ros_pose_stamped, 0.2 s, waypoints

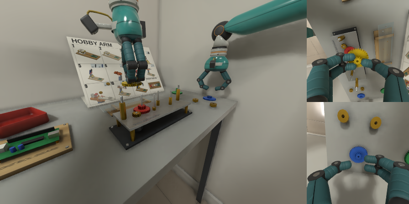R 503 -481 826, 0 -1 -100, 87 49 -1, 26, tips 0 -22 129, 12 21 130, -12 21 131. L 446 -97 896, 1 -4 -100, 100 4 1, 10, tips 0 16 129, 12 -13 131, -12 -10 130. Base. Camera 179 -38 938, 86 -38 -34, -40 -91 0
right_pose: {position: {x: 0.5028, y: -0.4812, z: 0.8257}, orientation: {x: 0.503, y: 0.864, z: -0.005, w: 0.001}}
right_gripper: {position: 0.0260}
right_thumb: {thumb_x: 0.0000, thumb_y: -0.0222, thumb_z: 0.1290}
right_index: {index_x: 0.0115, index_y: 0.0210, index_z: 0.1301}
right_middle: {middle_x: -0.0115, middle_y: 0.0209, middle_z: 0.1306}
left_pose: {position: {x: 0.4459, y: -0.0967, z: 0.8960}, orientation: {x: 0.694, y: 0.719, z: -0.011, w: 0.020}}
left_gripper: {position: 0.0101}
left_thumb: {thumb_x: 0.0000, thumb_y: 0.0155, thumb_z: 0.1293}
left_index: {index_x: 0.0115, index_y: -0.0134, index_z: 0.1306}
left_middle: {middle_x: -0.0115, middle_y: -0.0101, middle_z: 0.1305}
base: {forward: 0.0000, left: 0.0000, turn_left: 0.000}

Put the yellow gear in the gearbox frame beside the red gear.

right_pose: {position: {x: 0.5029, y: -0.4814, z: 0.8260}, orientation: {x: 0.503, y: 0.864, z: -0.005, w: 0.001}}
right_gripper: {position: 0.0262}
right_thumb: {thumb_x: 0.0000, thumb_y: -0.0221, thumb_z: 0.1290}
right_index: {index_x: 0.0115, index_y: 0.0211, index_z: 0.1300}
right_middle: {middle_x: -0.0115, middle_y: 0.0210, middle_z: 0.1305}
left_pose: {position: {x: 0.4231, y: -0.1263, z: 0.8938}, orientation: {x: 0.715, y: 0.699, z: -0.013, w: 0.021}}
left_gripper: {position: 0.0000}
left_thumb: {thumb_x: 0.0000, thumb_y: 0.0094, thumb_z: 0.1261}
left_index: {index_x: 0.0115, index_y: -0.0083, index_z: 0.1283}
left_middle: {middle_x: -0.0115, middle_y: -0.0037, middle_z: 0.1269}
base: {forward: -0.0002, left: 0.0000, turn_left: 0.000}
